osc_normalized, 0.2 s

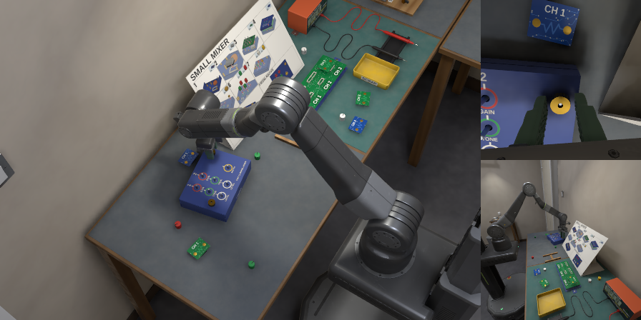R 651 -6 68, -1 0 -100, 36 -93 0, 29. Base. Camera -75 752 1652, 34 -41 -85, -83 -56 -6

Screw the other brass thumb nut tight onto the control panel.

[0.003, 0.000, -0.002, 0.000, -0.006, 0.068, 0.38, 0.000, 0.000, 0.000]
